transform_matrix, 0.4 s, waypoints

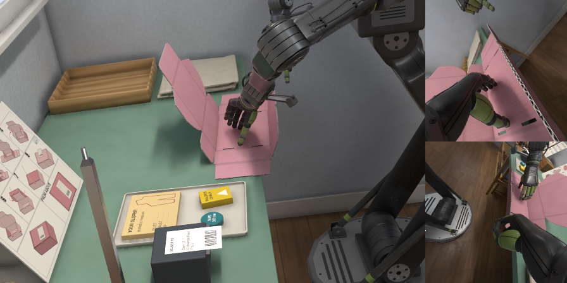R 247 -267 848, -9 -13 -99, 35 92 -15, 0, tips 33 78 95, 28 106 124, 5 40 64, -9 38 59, -22 37 55. L 425 38 798, 41 -1 -91, -2 100 -2, 83, tips 15 2 125, 21 -96 125, 4 -96 125, -12 -97 122, -28 -96 107. Base. Camera 416 1632 1598, 5 -89 -46, -99 1 -14
right matrix: -0.934 0.348 -0.086 0.247 0.357 0.925 -0.131 -0.267 0.034 -0.153 -0.988 0.848; gripper: 0.000; thumb: 0.033 0.078 0.095; index: 0.028 0.106 0.124; middle: 0.005 0.040 0.064; ring: -0.009 0.038 0.059; little: -0.022 0.037 0.055
left matrix: -0.913 -0.015 0.407 0.425 -0.023 1.000 -0.015 0.038 -0.406 -0.023 -0.913 0.798; gripper: 0.083; thumb: 0.015 0.002 0.125; index: 0.021 -0.096 0.125; middle: 0.004 -0.096 0.125; ring: -0.012 -0.097 0.122; little: -0.028 -0.096 0.107
base: 0.000 0.000 0.000

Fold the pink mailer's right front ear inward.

right matrix: -0.902 0.421 -0.095 0.285 0.432 0.882 -0.189 -0.242 0.004 -0.211 -0.977 0.818; thumb: 0.032 0.078 0.095; index: 0.029 0.111 0.122; ring: -0.009 0.038 0.058; little: -0.022 0.037 0.054
left matrix: -0.915 -0.017 0.402 0.424 -0.016 1.000 0.007 0.040 -0.402 0.000 -0.916 0.790; thumb: 0.015 0.001 0.125; index: 0.024 -0.096 0.126; ring: -0.013 -0.096 0.121; little: -0.028 -0.097 0.106
